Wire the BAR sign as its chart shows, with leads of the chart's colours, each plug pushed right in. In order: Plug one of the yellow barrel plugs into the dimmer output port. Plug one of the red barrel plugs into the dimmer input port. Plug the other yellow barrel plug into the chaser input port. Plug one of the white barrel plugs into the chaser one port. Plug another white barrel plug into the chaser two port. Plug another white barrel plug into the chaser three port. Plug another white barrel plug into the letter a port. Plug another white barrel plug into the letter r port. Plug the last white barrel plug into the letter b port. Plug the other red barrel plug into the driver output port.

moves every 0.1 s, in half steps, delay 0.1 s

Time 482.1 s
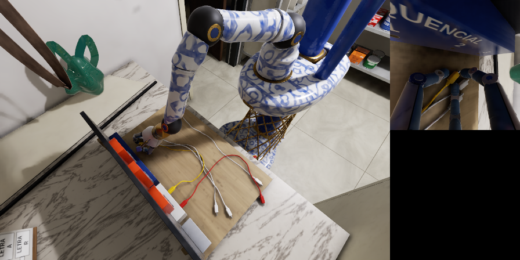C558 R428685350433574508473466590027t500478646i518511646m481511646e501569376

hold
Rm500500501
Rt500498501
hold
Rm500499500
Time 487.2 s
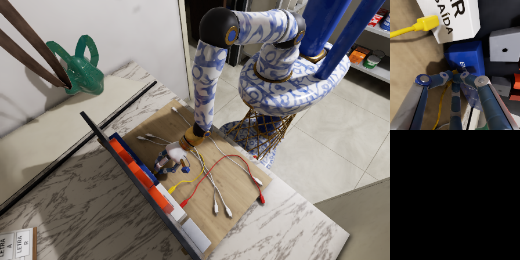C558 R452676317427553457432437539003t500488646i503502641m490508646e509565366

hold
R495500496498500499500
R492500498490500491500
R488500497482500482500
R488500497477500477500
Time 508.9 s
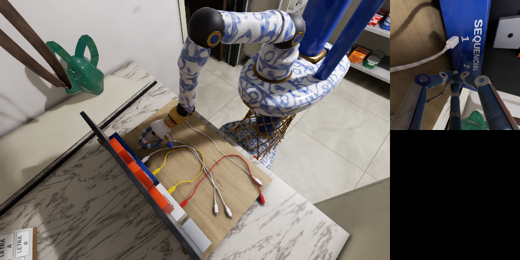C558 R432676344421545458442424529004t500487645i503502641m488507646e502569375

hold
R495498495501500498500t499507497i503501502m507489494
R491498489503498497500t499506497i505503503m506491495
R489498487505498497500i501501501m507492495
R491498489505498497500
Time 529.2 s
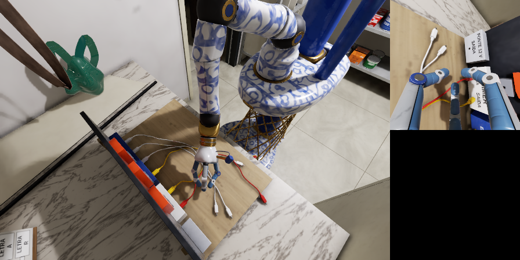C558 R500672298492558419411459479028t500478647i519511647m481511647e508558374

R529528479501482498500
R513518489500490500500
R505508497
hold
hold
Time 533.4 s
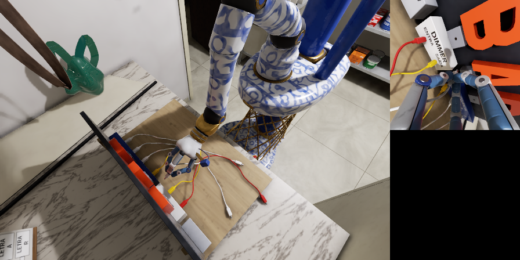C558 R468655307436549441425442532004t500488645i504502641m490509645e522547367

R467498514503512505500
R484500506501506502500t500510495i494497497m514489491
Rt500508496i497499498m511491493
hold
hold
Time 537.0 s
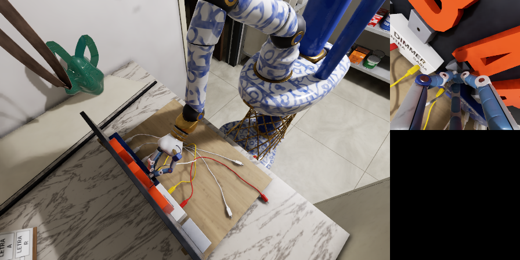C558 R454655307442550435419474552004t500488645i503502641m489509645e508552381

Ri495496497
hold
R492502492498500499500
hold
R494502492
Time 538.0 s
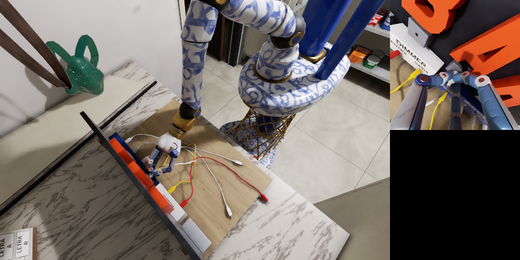C558 R454655307446548431417482553004t500488645i504502641m490509645e505553385

Rt500503498i498499499m505497497
Rt500499500i501500500m499500500
Rt500499500i501501500m499500500
R499500498t500499500i502501500m499501500
Rt500498500i503502501m498501500
Rt500495500i507504502m495502500
Rt500494501i510506504m494502501
Rt500495501i510506504m496500501
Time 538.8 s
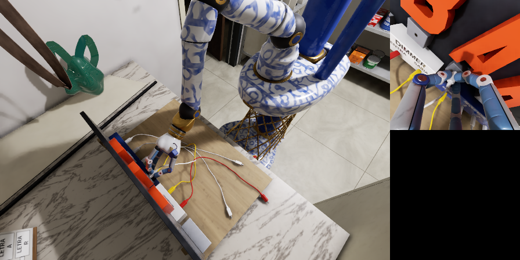C558 R453655307446548431417482553012t500483645i507504642m486511645e505553385

Rm497500501
Ri505503502
R501500502
R503498503
R509488507
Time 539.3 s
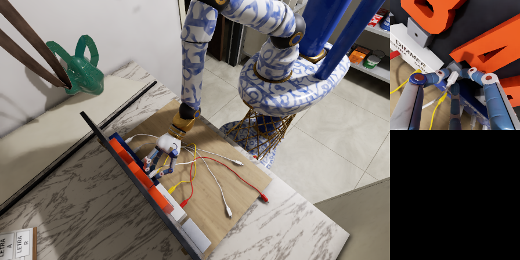C558 R454655307446548431417482553026t500479646i518510646m482511646e505553385

R515478513
R530474525502494501500
R547478538505488504500e521462522
R561504550509478507500e510476524
R572532555512470510500
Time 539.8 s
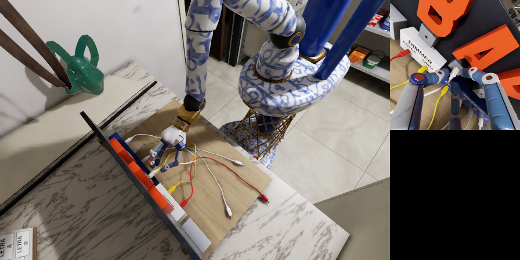C558 R460650312448549430415480549027t500479646i518510646m481511647e509546389

R575546558514466510500
R576548557514464510500
R575548558514462510500
R576546557512462510500
R571542549510464509500
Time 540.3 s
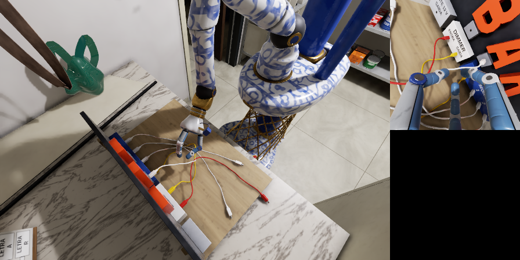C558 R480661327465553423408467519027t500479646i518511646m481511647e506548395

R564536539510462509500
R554528523509460507500
R546520513505460504500
R538514505504460501500
R534510499504460501500e499504496
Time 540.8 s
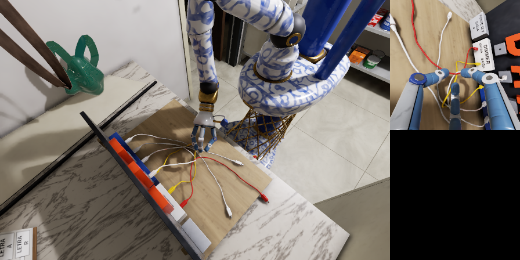C558 R497669336488557419410460485027t500479646i518511646m481511647e502553398

R531506492502460501500
R529504487502460501500
R527502487502460501500
R525500484500460500500
R523500484500462500500
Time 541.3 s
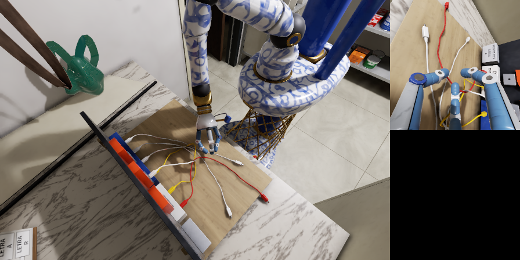C558 R506671334517559421422459453027t500479646i518511646m481511647e502553396

R523500484500462500500
R525500484501462498500
R526500482501460498500
R523500486500460500500
R521500491500462500500
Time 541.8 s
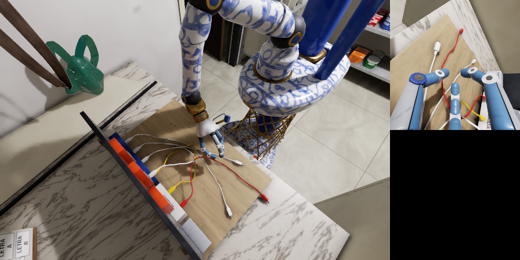C558 R514671329544558432443459428027t500479646i518511646m481511647e503556388

R520500495500462500500
R519504499500460500500
R518512503500460500500
R518520503500462500500
R518522503502466501500
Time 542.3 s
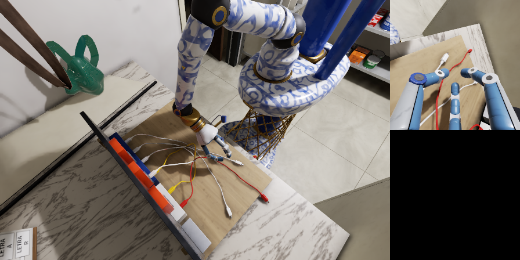C558 R520672329565558452473459413027t500479646i518511646m481511647e505560378

R518522503502470501500
R514518502500478500500
R508512502500486500500
R504506501
hold
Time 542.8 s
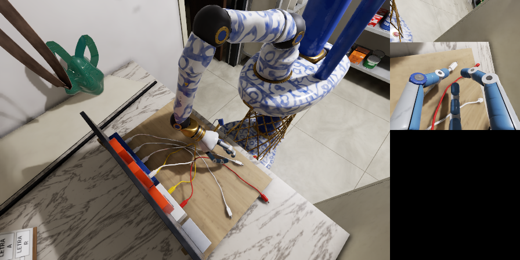C558 R524677331575559469495459409027t500479646i518511646m481511647e505567371

hold
hold
R507502498
R517504492500502500500
R531508486500504500500
R538512484500506500500
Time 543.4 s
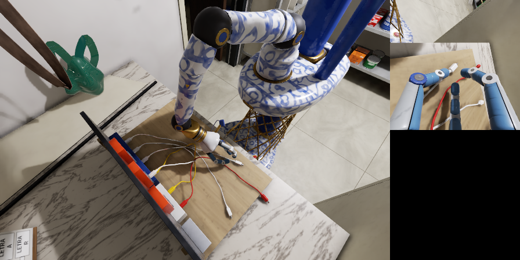C558 R526678330575559469494459409027t500479646i518511646m481511647e506567370

R531518486e496510499
R519524491500502500500e494514500
R509524496e495518496
R504518499
R502510501
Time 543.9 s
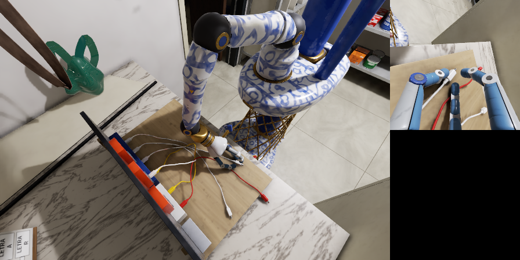C558 R533683327574559467492459409027t500479646i518511646m481511647e505570369

hold
Rt500499500m499499500
Rt500498501
Rt500501501i498499500m502497500
R500504500t500507501i493496500m507495500
R501506498500498500500t500504500i497498500m504496500
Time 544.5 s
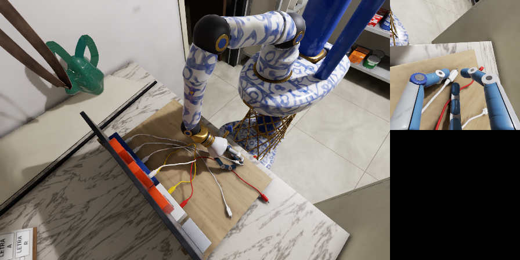C558 R533684327574559467492459409025t500480647i518510646m482512647e505571368

R501506498t500505498i493496497m507495497
R499504498t500510495i486492493m513492493
Rt500516492i480489488m519488488
R498500499
R500488500500504500500t500508496i495497497m510491493
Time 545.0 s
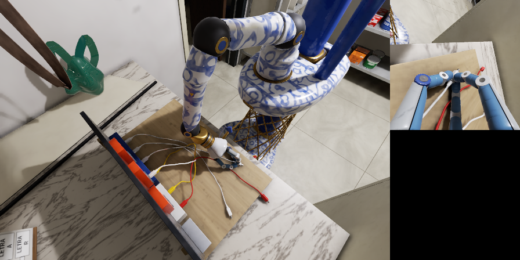C558 R533685327574559468492460409005t500488645i505503642m490509645e505572368

R498472501500510500500t500509496i495496497m512491493
R495448503500516500500t500508496i497498498m511491493
R493428504500524500500
R487416503498530501500
R481416503498534501500t500509495i495497497m511490492
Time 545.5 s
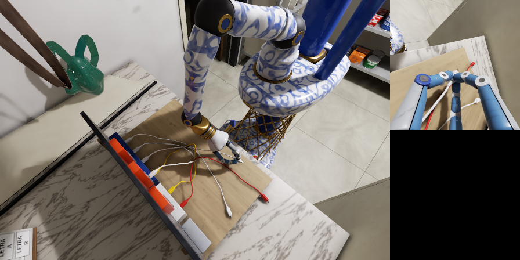C558 R531673327568559457479460411005t500487645i504503642m490509645e507561373

R470430504498536501500t500511494i493496496m513489491
R457446505497538503500t500512494i492495495m515488490
R447464504495538503500t500511495i494496496m513489491e505466549
R443476505495536505500t500508496i497498498m510490493e500478546
R436488505496536507500
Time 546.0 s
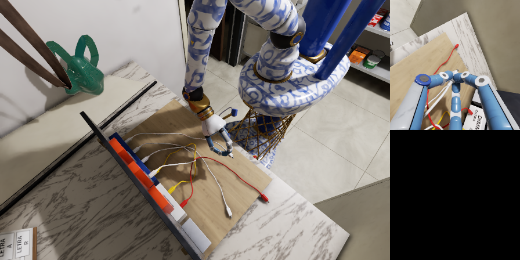C558 R520658327547560435452456424004t500488645i504503642m490509645e512544386

R432494504495538509500
R430498505495538509500t500510495i496498497m511490492
R430498505495538509500t500511494i494497496m513489491
R431496503495538509500t500513493i492495495m515488490
R431498503495538509500i491495494m516487489
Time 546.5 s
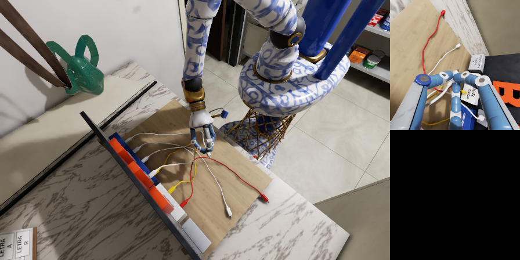C558 R500656328518559421433449446004t500488645i504503641m490509645e511542394

R431498503495538509500t500513493
R431498503495538509500i492495494
R431498503495538509500
R431498501495540509500
R431496501495538509500
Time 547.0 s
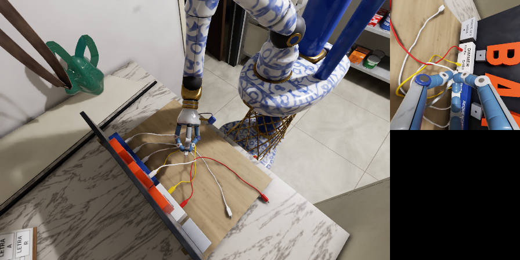C558 R480655329485556419423442474004t500488645i504502641m490509645e509543397

R431496501495538509500
R431498501495538511500
R432498499495538511500
R432498499495540509500
R432498498497540510500
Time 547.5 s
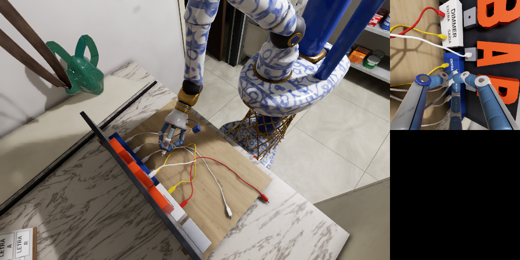C558 R461655330454551427423436503004t500488645i504502641m490509645e509545393

R437498497499540510500
R441498496502538509500
R447498497502536507500
R455498496502530507500
R470498496503522505500
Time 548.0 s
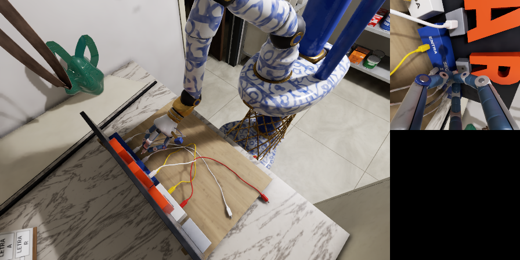C558 R444655330430547447433431528004t500488645i503502641m490509645e510548383

R482498497503516503500i493496496m515486489
R492498498t500511494i496497497m512488491
Rt500510495i498499499m510489493
Rt500509495
R500500500m510489493
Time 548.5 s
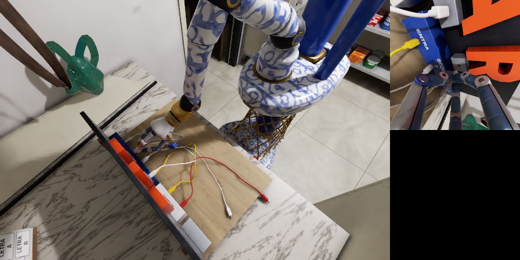C558 R440654330424547454437429533004t500487645i504502641m489509645e512549378

Ri498499499
hold
R498500499
R495500495
R490502491499500502500
R488502490
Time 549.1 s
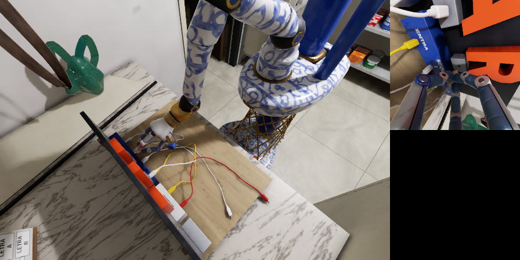C558 R440655329424546454437429533004t500487645i504502641m489508645e511550378

R488504490
R490502493498502499500
R491502495
R492502498500500500500
R490502497t499511494i497498498m512488491
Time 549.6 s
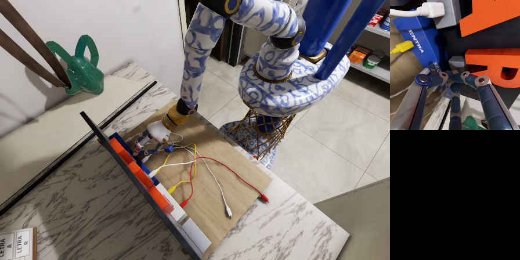C558 R437655328423546455438429534004t500487645i504502641m489508645e510552377

R491500493t499513493i495497497m514487490
R494498492t499514492i493496496m516486488
hold
hold
Rt499514493
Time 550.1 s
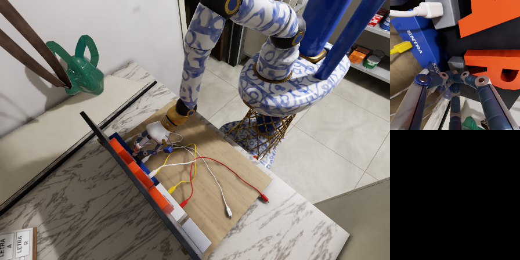C558 R436655327424546455438429533004t500488645i503502641m489508645e510552377

hold
R493500496498500499500
R491500495490500491500
R489500495482500482500
R487500494477500479500
R487500494475500476500
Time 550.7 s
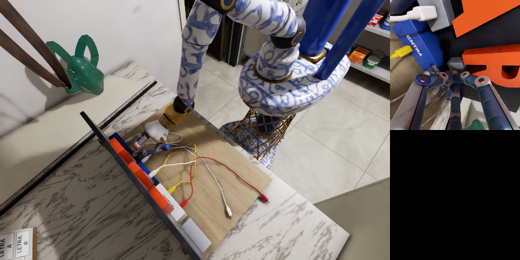C558 R436655327427548451432438539004t500487645i503502641m489508645e509552380

R485502494475498476500t499514492i495497497
R484502491475498476500
R486504492475498476500
R487502494477500479500
R487504494485500485500
